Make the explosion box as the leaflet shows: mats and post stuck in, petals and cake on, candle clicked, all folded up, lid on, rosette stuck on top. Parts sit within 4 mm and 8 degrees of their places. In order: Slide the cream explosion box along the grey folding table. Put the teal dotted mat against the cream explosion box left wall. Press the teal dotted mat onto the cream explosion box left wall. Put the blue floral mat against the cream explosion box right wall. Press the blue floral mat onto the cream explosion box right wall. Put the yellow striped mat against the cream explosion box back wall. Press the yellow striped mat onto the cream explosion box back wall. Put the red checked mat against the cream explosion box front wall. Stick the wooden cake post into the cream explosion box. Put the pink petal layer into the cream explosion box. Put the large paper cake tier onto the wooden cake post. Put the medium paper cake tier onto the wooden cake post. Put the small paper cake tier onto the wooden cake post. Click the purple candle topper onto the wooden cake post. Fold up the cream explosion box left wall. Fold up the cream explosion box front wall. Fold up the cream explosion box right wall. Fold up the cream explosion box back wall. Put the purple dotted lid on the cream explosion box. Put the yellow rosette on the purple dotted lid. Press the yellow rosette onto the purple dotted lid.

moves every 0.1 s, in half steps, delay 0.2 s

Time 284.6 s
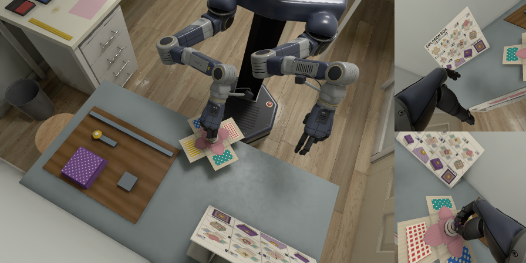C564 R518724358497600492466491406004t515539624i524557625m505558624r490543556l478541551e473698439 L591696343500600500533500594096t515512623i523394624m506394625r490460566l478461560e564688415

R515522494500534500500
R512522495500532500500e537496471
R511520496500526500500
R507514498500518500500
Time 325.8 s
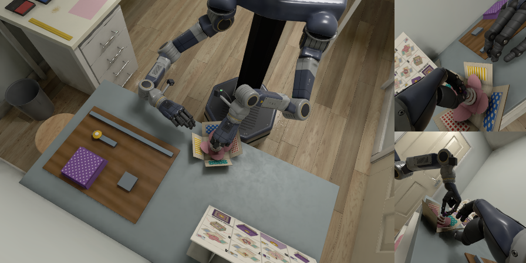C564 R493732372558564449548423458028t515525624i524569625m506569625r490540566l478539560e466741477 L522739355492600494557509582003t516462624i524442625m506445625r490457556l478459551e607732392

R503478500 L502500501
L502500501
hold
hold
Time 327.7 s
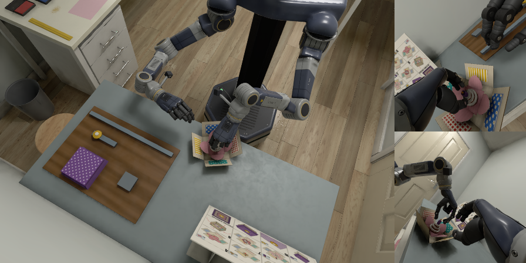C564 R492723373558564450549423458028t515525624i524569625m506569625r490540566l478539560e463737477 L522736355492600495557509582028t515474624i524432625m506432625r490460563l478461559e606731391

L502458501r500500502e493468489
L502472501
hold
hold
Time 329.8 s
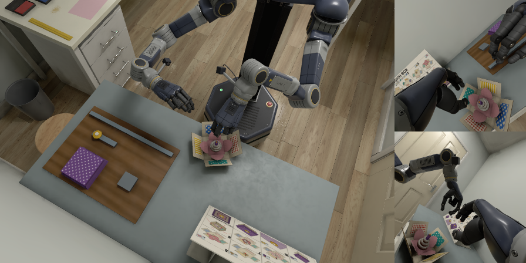C564 R492703373558564450549423458028t515525624i524569625m506569625r490540566l478539560e463717478 L522706355492600495557509582028t515474624i524432625m506432625r490460566l478461560e604703389

B504492510
B510481525
B517468541
B523458553
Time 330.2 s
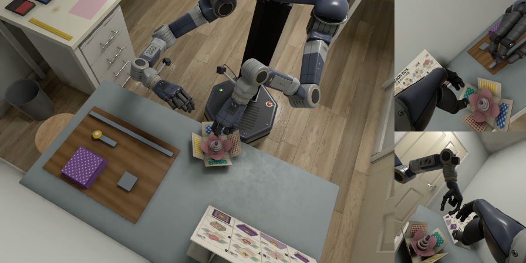C564 R493703372558564450549424458028t515525624i524569625m506569625r490540566l478539560e462717476 L523705355492600495556509582028t515474624i524432625m506432625r490460566l478461560e604703389

B527452562
B529449566
R503498503 B529450566
B527454562
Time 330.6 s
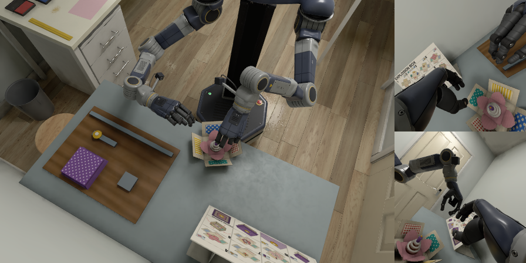C564 R492703356565564460555423466028t515525624i524569625m506569625r490540566l478539560e447717454 L525705343493600494543509590028t515474624i524432625m506432625r490460566l478461560e601703390

B522460553
B516470540
B510482524
hold
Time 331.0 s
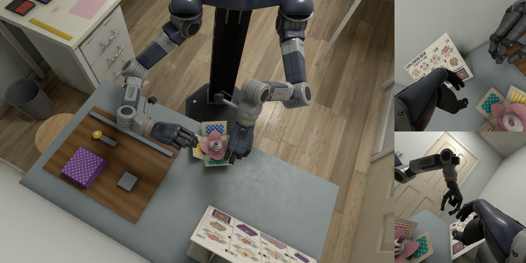C564 R496703336572564473560423477028t515525624i524569625m506569625r490540566l478539560e434717424 L531706330495600493525508596028t515474624i524432625m506432625r490460566l478461560e597703390

hold
hold
hold
hold
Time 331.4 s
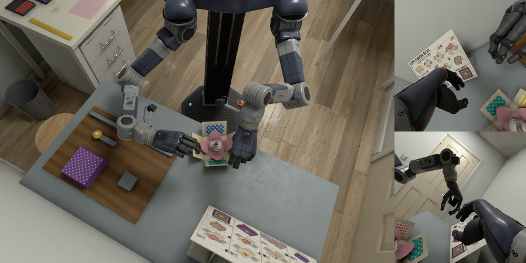C564 R498703332573564476561424480028t515525624i524569625m506569625r490540566l478539560e431717417 L533705327495600492521509597028t515474624i524432625m506432625r490460566l478461560e596703390

hold
hold
L503496503
hold
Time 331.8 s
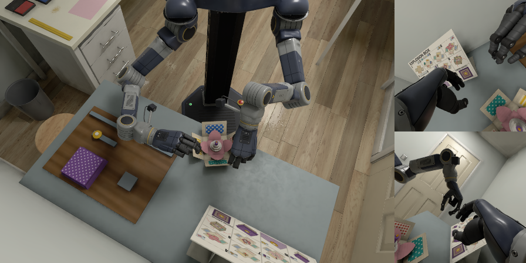C564 R498703332573564476561423480028t515525624i524569625m506569625r490540566l478539560e432717417 L533706327495600492521509597028t515474624i524432625m506432625r490460566l478461560e596703390

hold
Rt500499500i500501500
Rt500490502i500513501m500506501r500500502
Rt497469500i500534497m500519501r499504520l501497507
Rt500451490i499551487m499544493r496533545l498512535
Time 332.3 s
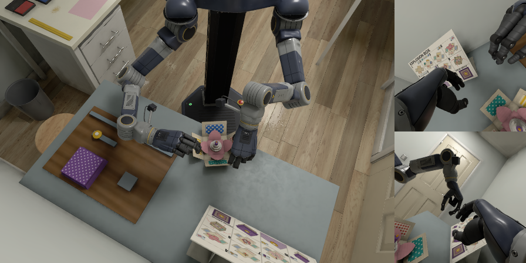C564 R498703332573564476561423480029t515525624i524569625m506569625r490540566l478539560e431717417 L533705327495600492521509597028t515474624i524432625m506432625r490460566l478461560e596703390

Rt500452482i497545482m498549486r496572541l494551544
Rt500468483m498540483r499583516l490581520
Rt500486489i498511491r501555495l492570492
Rt501493494i499504497l497538478
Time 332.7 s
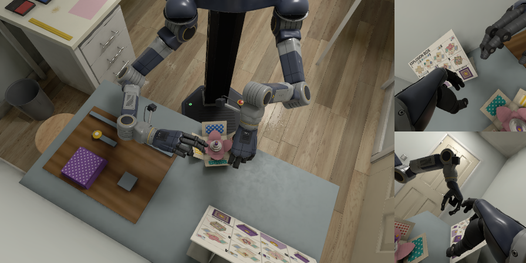C564 R498703332573564476561423480096t515479618i523618615m506610620r487571612l477551596e431717417 L533705327495600492521509597028t515474624i524432625m506432625r490460566l478461560e596703390

Rt501498497r500508495
R500498503500502500500l500506493
R490494502500506503500
R476492503502512507500
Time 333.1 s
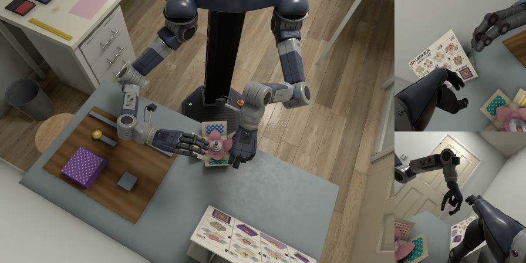C564 R498703332573564476561423480096t515464607i521630607m504630609r487627607l470621588e431717417 L533705327495600492521509597028t515474624i524432625m506432625r490460566l478461560e596703390

R459492505505520510500
R446498505505526512500
R441502502507530514500e467484543
R438506502507532514500e467478543
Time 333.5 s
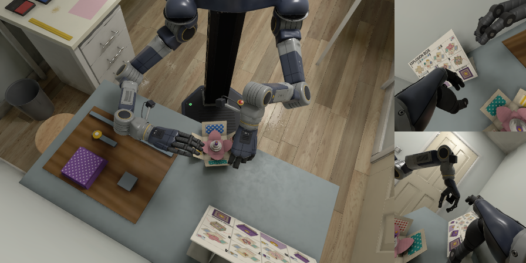C564 R492702332567568471562427472096t515464606i521630607m504630609r487630605l469625584e428716421 L533705327495600492521509597028t515474624i524432625m506432625r490460566l478461560e596703390

R436508501510532513500
R436510501510532513500
R436510501510530513500
R439512501511530512500e476472535
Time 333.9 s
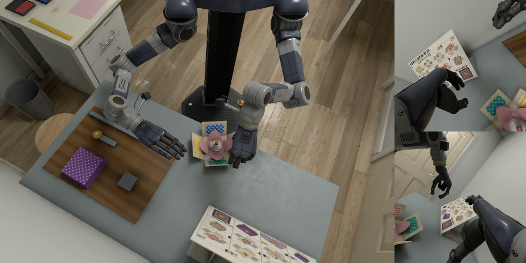C564 R478704332552576461560435454096t515464606i521630607m504630608r487630605l469625584e421712431 L533705327495600492521509597028t515474624i524432625m506432625r490460566l478461560e596703390

R439512501512532510500e476466535
R436512501512532510500e480468530
R438514500512532510500e484468526
R438514500514532509500e485464521
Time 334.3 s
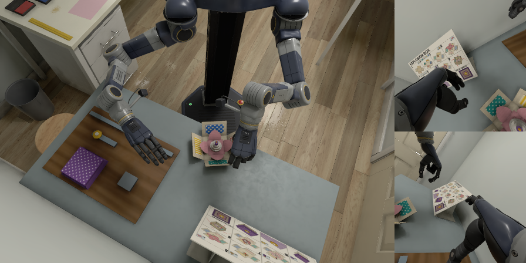C564 R463707331535583457552445435096t515464606i521630607m504630608r487630605l469625584e416707440 L533705327495600492521509597028t515474624i524432625m506432625r490460566l478461560e596703390

R438514500514530509500e486462517
R438516500514530509500e488464511
R436516498515532507500e489462509
R436516498515532504500e491462508
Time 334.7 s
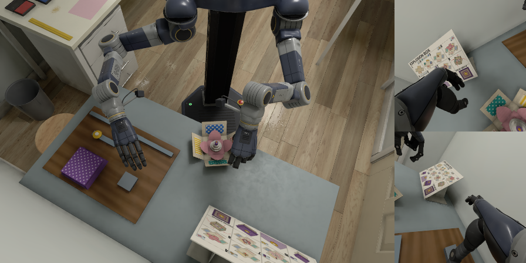C564 R448711331519590460538456419096t515464606i521630607m504630608r487630605l469625584e413699445 L533705327495600492521509597028t515474624i524432625m506432625r490460566l478461560e596703390

R436516498515532504500
R436518498515532504500
R436520498516532503500
R436520498516530503500e499468483
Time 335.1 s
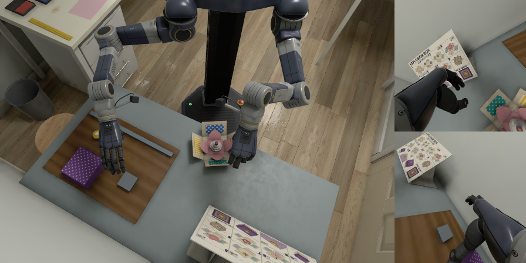C564 R433715331507594467518467407096t515464606i521630607m504630608r487630605l469625584e411691447 L533705327495600492521509597028t515474624i524432625m506432625r490460566l478461560e596703390

R434520497516530503500
R434520497516532500500
R436522498515532497500
R434524497515532497500
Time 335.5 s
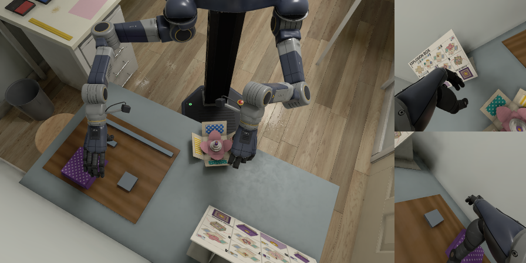C564 R417721330499598479496479402096t515464606i521630607m504630608r487630605l469625584e411685445 L533705327495600492521509597028t515474624i524432625m506432625r490460566l478461560e596703390

R434524497515532497500e507484464
R436526498514530499500e508484460
R438530500514528499500
R446532499511526496500
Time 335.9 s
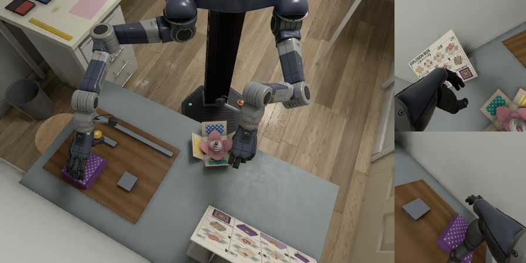C564 R403726330499600491471491405096t515464606i521630607m504630608r487630605l469625584e412682438 L533705327495600492521509597028t515474624i524432625m506432625r490460566l478461560e596703390

R467532499507516498500
R486526501503508500500
hold
hold
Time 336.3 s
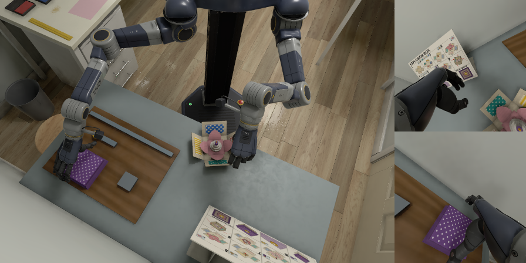C564 R391734329500600500455500411096t515464606i521630607m504630608r487630605l469625584e413683432 L533705327495600492521509597028t515474624i524432625m506432625r490460566l478461560e596703390

R502496501
R502498501
R502504501
R502518501
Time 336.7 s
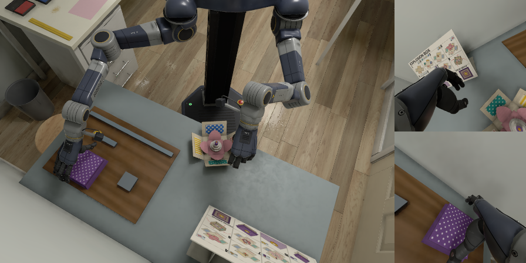C564 R390735330500600500453500412096t515464606i521630607m504630608r487630605l469625584e414683431 L533705327495600492521509597028t515474624i524432625m506432625r490460566l478461560e596703390

R502530501
R503534503
R502532501e504514493
R502530501e504510493
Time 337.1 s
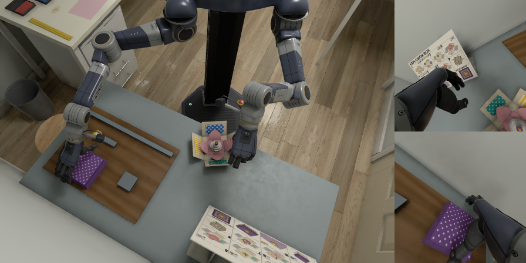C564 R390740329500600500453500412096t515464606i521630607m504630608r487630605l469625584e414686431 L533705327495600492521509597028t515474624i524432625m506432625r490460566l478461560e596703390

R503522503
R503510503
hold
hold
